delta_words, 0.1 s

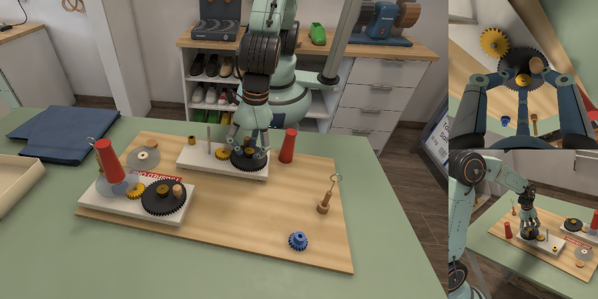R 72 423 499, 0 100 -1, 99 0 14, 34, tips 0 -25 147, 22 12 147, -22 12 146. Base. Camera 1318, 1 65 76, 100 -1 0

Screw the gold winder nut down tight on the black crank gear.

R right 0 tipaway 0 close 1t500502500i499499500m502499500 B500500500
